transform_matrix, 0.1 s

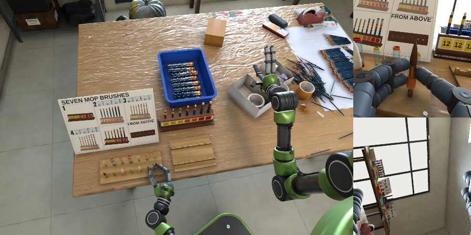R 598 -461 1160, 88 -41 26, -23 11 97, 126, tips 0 -75 146, 12 74 147, -12 74 147. L 554 119 807, 96 -26 0, -26 -96 0, 6, tips 0 12 145, 12 -10 146, -12 -12 147. Base. Camera 195 296 1912, 41 -32 -85, -57 -82 3
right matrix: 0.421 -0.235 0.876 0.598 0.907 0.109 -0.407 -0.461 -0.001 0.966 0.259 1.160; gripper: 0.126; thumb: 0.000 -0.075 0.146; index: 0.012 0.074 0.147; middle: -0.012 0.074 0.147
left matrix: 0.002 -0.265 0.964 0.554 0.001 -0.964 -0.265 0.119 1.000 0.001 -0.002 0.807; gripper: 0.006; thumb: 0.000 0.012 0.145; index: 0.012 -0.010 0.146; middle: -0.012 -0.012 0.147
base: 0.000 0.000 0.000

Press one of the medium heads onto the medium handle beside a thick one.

right matrix: 0.421 -0.235 0.876 0.598 0.907 0.111 -0.406 -0.461 -0.001 0.966 0.260 1.160
left matrix: 0.002 -0.269 0.963 0.556 0.000 -0.963 -0.269 0.111 1.000 0.000 -0.002 0.853; gripper: 0.000; thumb: 0.000 0.003 0.142; index: 0.012 -0.004 0.144; middle: -0.012 -0.005 0.144
